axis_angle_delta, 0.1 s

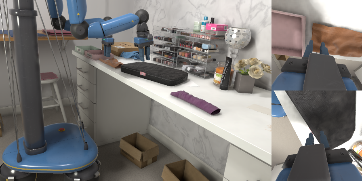R 439 -323 862, 17 0 -98, 98 1 17, 25. L 424 135 797, 0 0 -100, 0 -100 0, 28. Base. Camera -310 -1421 1126, 51 80 -32, 85 -52 6

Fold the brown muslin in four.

right position: 0.0 0.1 0.0; rotation: -0.77 0.58 -0.27 0.2
left position: 0.0 0.0 -0.3; rotation: -0.94 0.08 -0.33 0.3
base: 0.0 0.0 0.0
